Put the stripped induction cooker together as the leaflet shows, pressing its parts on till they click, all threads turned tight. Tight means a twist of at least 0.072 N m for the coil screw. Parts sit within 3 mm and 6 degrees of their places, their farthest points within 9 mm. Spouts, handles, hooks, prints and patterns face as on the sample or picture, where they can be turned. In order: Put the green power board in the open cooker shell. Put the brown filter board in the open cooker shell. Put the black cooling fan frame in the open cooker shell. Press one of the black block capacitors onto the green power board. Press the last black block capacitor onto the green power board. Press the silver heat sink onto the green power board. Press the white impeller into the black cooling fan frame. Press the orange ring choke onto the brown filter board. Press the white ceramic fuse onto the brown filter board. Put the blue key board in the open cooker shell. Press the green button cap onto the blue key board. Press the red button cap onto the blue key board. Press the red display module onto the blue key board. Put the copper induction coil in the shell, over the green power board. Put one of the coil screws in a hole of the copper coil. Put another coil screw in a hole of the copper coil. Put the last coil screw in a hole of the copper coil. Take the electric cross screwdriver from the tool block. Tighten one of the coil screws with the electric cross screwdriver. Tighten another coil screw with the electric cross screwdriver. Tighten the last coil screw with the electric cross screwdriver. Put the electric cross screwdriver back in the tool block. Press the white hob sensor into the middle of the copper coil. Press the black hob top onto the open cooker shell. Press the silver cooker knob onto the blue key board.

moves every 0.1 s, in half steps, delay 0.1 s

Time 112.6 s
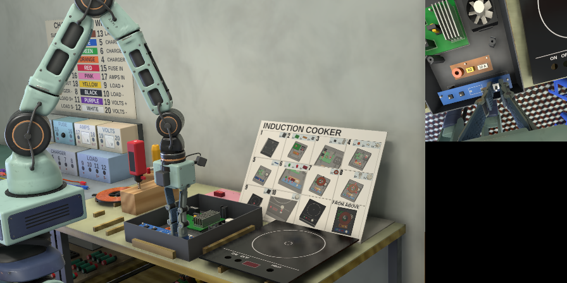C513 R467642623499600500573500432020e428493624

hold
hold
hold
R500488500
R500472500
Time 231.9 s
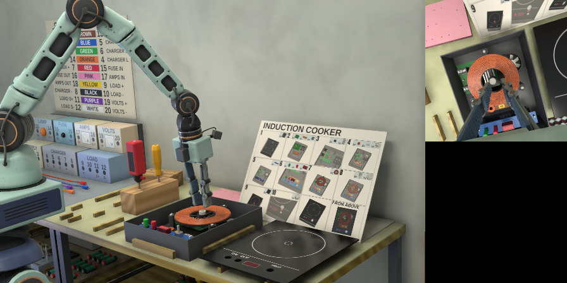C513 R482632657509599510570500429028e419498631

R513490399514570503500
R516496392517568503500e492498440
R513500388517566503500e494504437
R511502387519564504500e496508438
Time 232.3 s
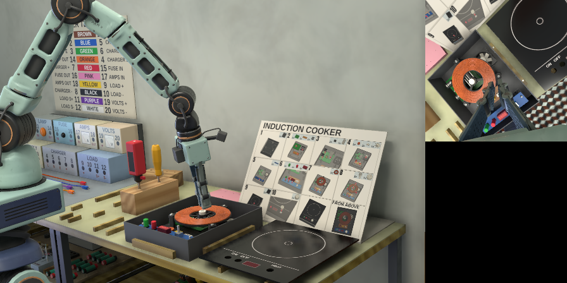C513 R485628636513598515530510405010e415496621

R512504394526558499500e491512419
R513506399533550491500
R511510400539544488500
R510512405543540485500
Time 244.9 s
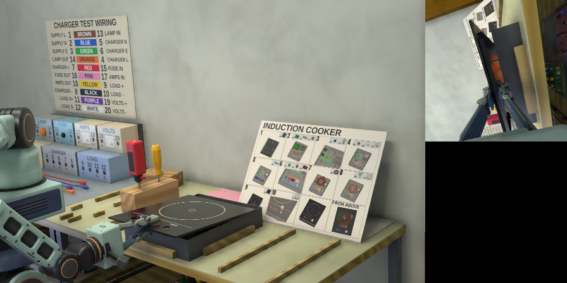C513 R450637625567495574503600504016e362571539

hold
hold
hold
hold
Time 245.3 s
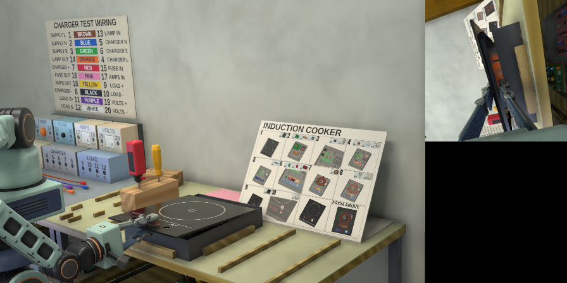C513 R450638625567495574503600504016e362571539

R494502494
R487502486
R479502476501500498500
R472504468
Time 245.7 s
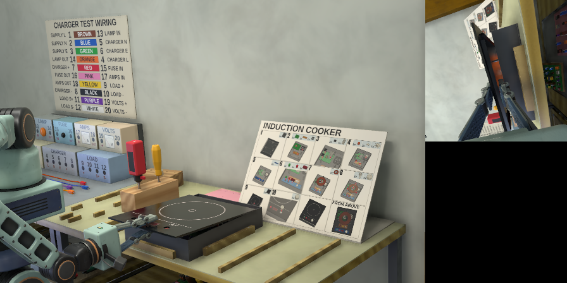C513 R448638623567495574503600504016e362570539

R468504463
R469500466
R480496479494500506500
R492494491486500513500
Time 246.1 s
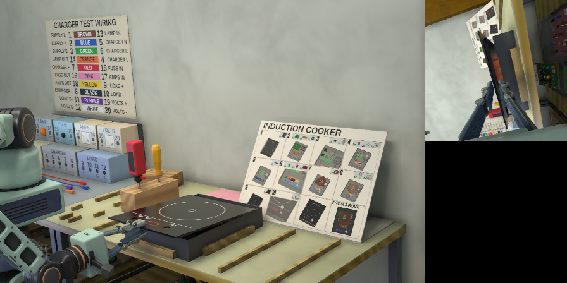C513 R442638616567495574503600504016e358567539

R498494499487500511500
R500496500491500508500
hold
hold
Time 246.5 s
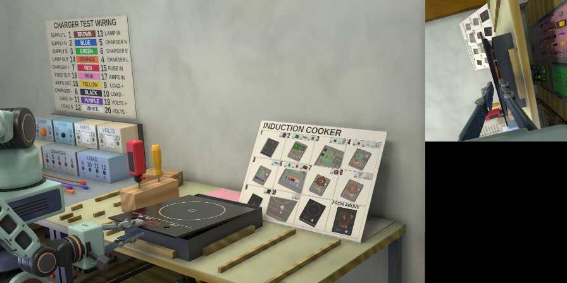C513 R441637616567507574495600495016e358557540

hold
R500498500500500500483
hold
R500500500
hold
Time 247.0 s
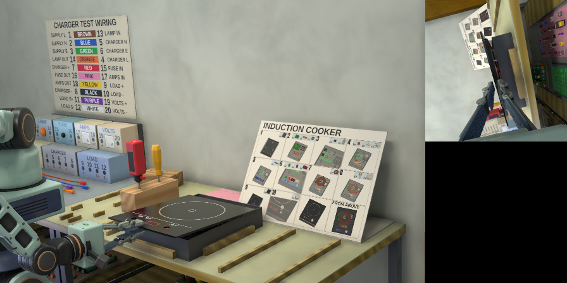C513 R441637616567507574495600495006e358556540

hold
hold
hold
hold
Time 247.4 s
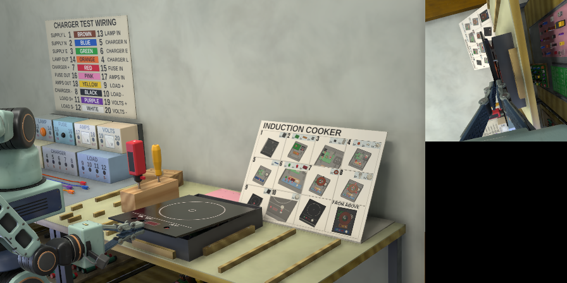C513 R441637616567507574495600495003e358556540

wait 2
R507498508
R515496518
R525496528e506516497
R528500532
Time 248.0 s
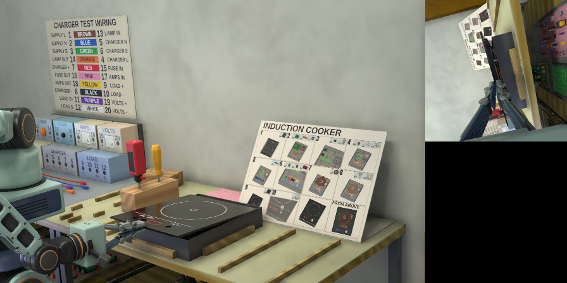C513 R443637617567507574495600495003e359557540

R524506527503500499500
R517512519504500498500
R508514507505500496500
R501518503506500494500
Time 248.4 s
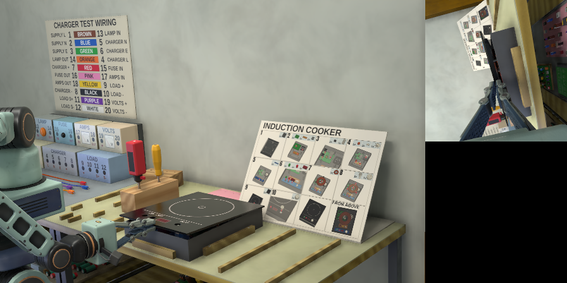C513 R448638623567505574496600496003e361563539

R499518502506500494500
R501514503505500496500
R502508501
hold
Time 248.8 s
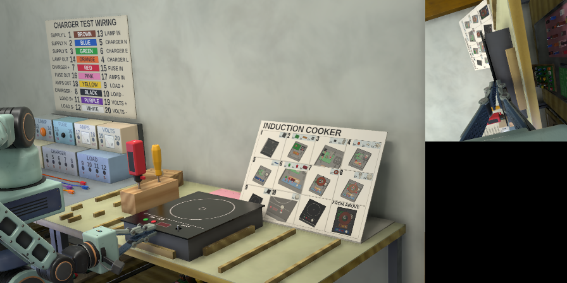C513 R448642623567500574500600500003e361570539

hold
R502500501500500500510
R502500501500500500506
hold
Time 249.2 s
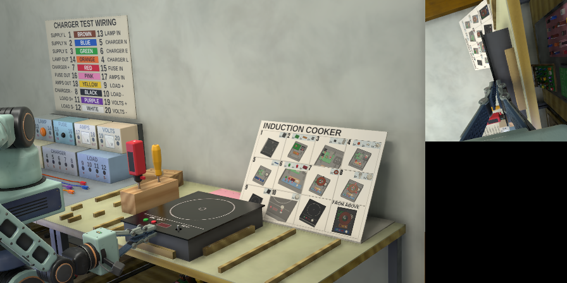C513 R448642623567500574500600501006e362571539

hold
hold
hold
R494500494
R487496486499500502500
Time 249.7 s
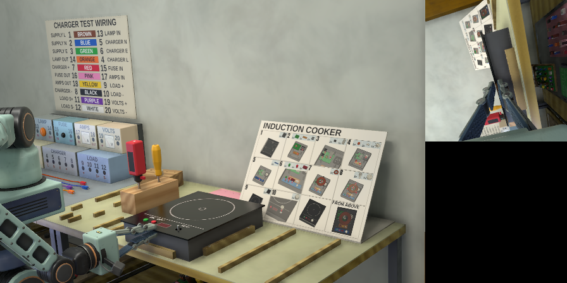C513 R448642623567499574500600501011e362571539

R485488482492500507500
R488482484482500515488
R497474494475500523500
R502468501470500529500
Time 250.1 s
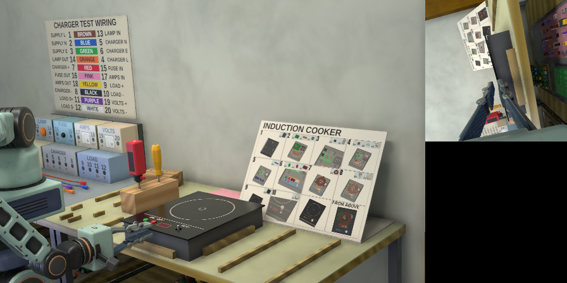C513 R445640620567508574494600494010e360560539

R502470504466500531500
R502470504463500532500
R503470506466500531500
R503472506466500531500
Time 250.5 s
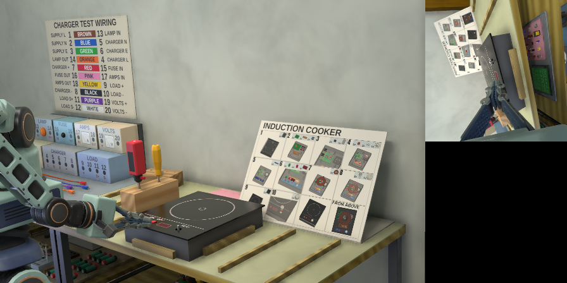C513 R446633620562541567472591470000e363530548

R508478507466498531500
R510486503476498521500
hold
hold
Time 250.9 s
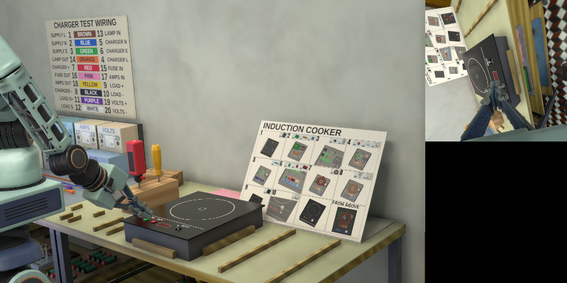C513 R447629622549568555454573450000e374503569

hold
R500500500500500500500
hold
hold
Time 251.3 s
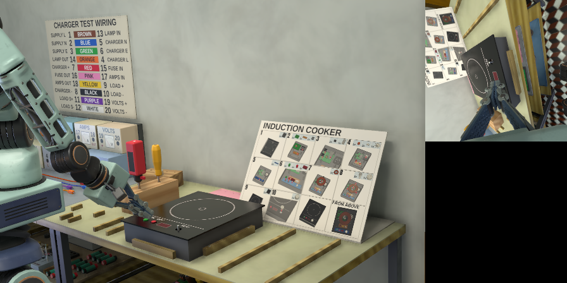C513 R447628622549568554454573450000e375503569

R510500506495500504500
R523498516491500508500
R541494528482500515500
R553492540476500521500e573448606
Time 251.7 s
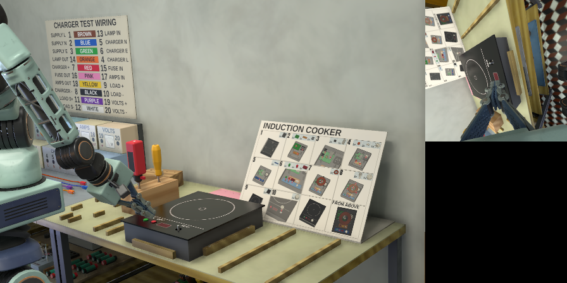C513 R449628623546572552451570447000e378500572

R550494542476500521500e567456609
R539496536479502516500e553468597
R532498529483502513500e544476589
R531498531485500514500e540482592
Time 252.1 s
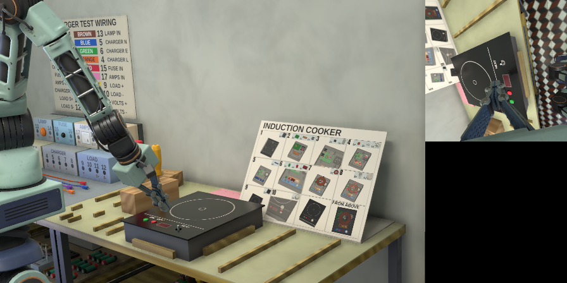C513 R459627631535585539442552437000e392491594

R530500533484500516500e536488590
R526502535482502515500e534494586
R525504537482502515500e532500581
R524504539482500515500e533506576
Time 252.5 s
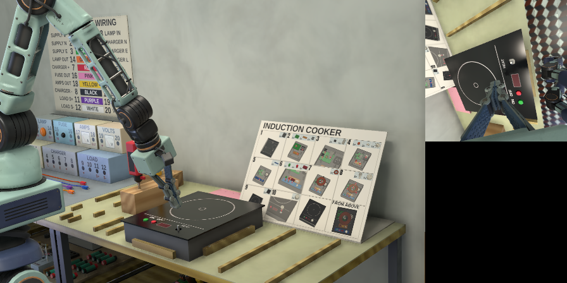C513 R466627638525593528437537432000e401489613

R525508542480500519500e536512574
R529510551475500525500e548524582
R533514555470500524500e555534586
R527520545476502518500
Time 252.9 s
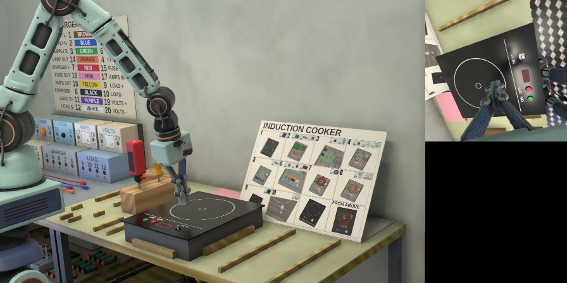C513 R472629647510599513433516427000e410492630

R520526534484502512500
R509528517493500505500
R503526506
hold
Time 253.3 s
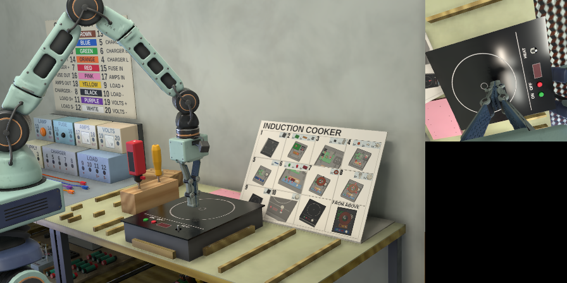C513 R476634655500600500432499427000e419499641

R500504500
hold
hold
R500506500
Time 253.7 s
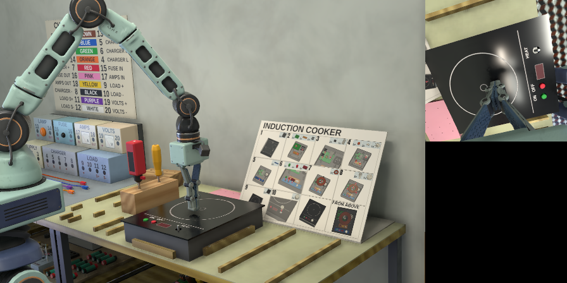C513 R476636655500600500432500426000e420500642

R500510500
R500512500
R500508500
hold
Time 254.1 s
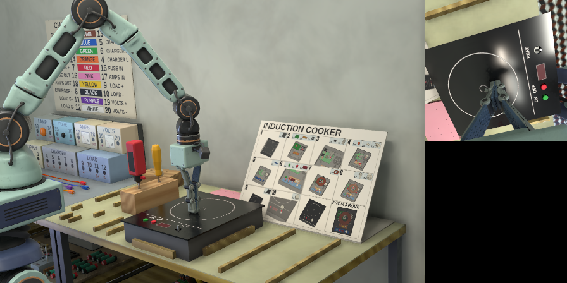C513 R476638655500600500432500426000e421500642

R500504500
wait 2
R499512502
R499520502
R500526500
R499530502
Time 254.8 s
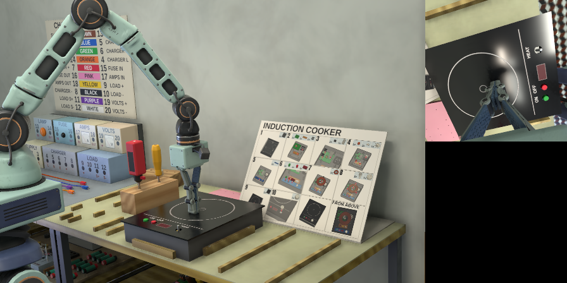C513 R476638655500600500432500426000e422501642

R499532502
hold
hold
R499520502
R499510502
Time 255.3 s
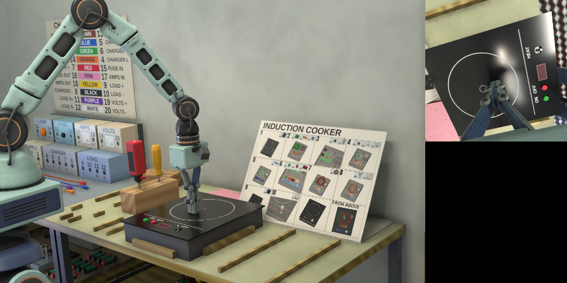C513 R476638655500600500432500426000e422501642

R499500502
R499490502
R499480502
R501472507
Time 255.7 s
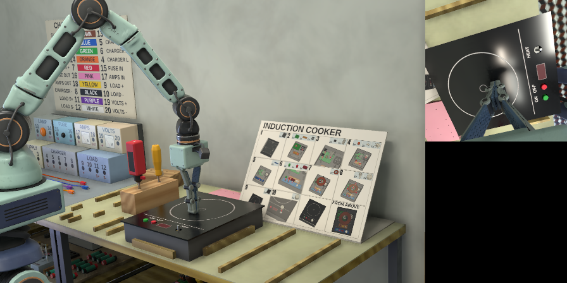C513 R476637655500600500432500426000e421500642

R499466530502496501500
R498464556500490500540
R495472582500480500540
R494486600500472500540
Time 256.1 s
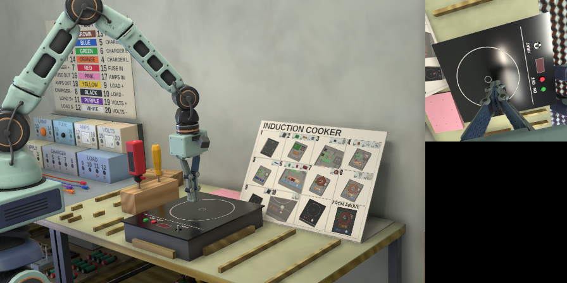C513 R476630661500600500435500424000e417497644

R496496608499472502540
R494502607500474500500
R493502609500474500500
R490500607500474500500
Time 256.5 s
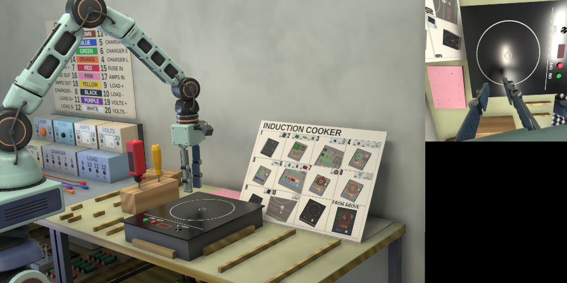C513 R475628684500600500451500413044e417500653

R486502605501474498500
R482502605503474499500
R476500606502474501500
R474500603500474500500e502526540
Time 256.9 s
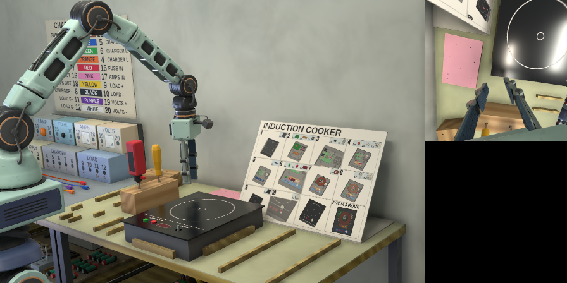C513 R471628710500600500472500404044e418507666

R464500604501472498500
R463502598503474499500
R456502597502474501500
R453502595500474500500
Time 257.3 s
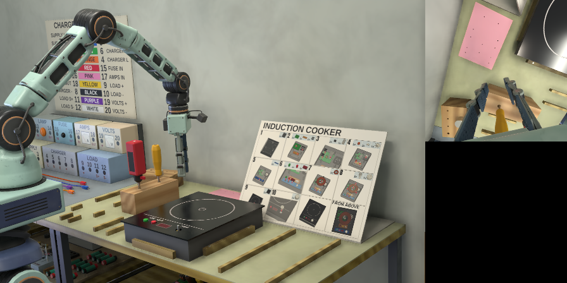C513 R465628730500600500490500401044e417511673

R448500595501474498500
R447500594501474498500
R444502595502472501500
R446504591502474501500
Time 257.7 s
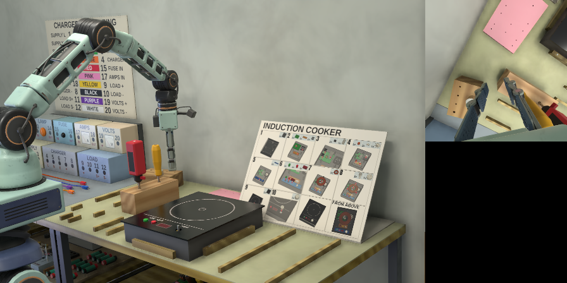C513 R454629750500600499510499400044e414518684

R451508582502476501500
R459512569501480498500
R474514545501488498500
R486514524
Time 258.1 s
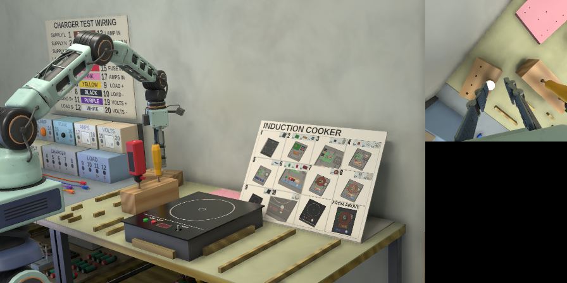C513 R444630768500600499527499404044e410527694

R495510509
hold
hold
hold
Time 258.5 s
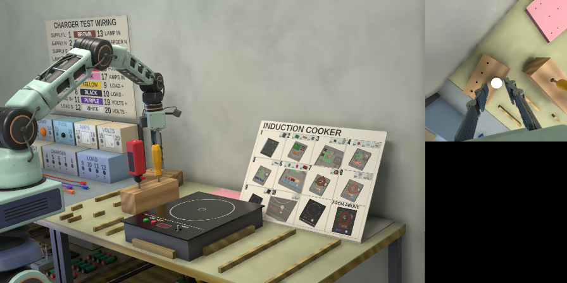C513 R441632772500600500529500404044e409530697

hold
hold
R502514501
R502526501
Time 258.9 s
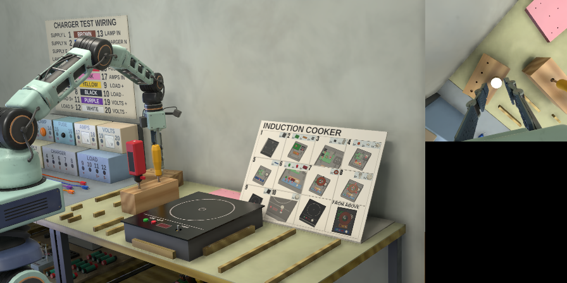C513 R442633772500600500529500404044e410530697

R500532500
R500526500
R501518498
hold
